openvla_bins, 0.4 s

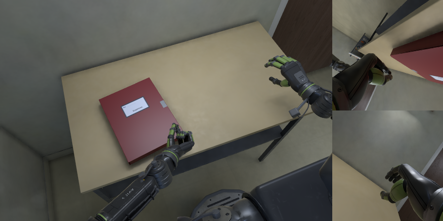R 391 -145 930, -36 -24 90, -36 -85 -37, 41, tips 15 19 124, 21 74 125, 4 74 125, -12 75 122, -28 77 109. L 35 61 886, -7 -83 55, -76 -31 -57, 0, tips 15 -40 125, 16 -52 126, 6 -43 74, -10 -41 66, -21 -38 60. Base. Camera 904, -4 -50 -86

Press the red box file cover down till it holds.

128 128 129 128 128 128 109 128 128 128 128 128 128 128 128 128 128 128 128 128 128 128 105 90 160 74 190 44 0 128 126 127 129 131 127 128 128 125 128 128 126 129 128 126 128 128 128
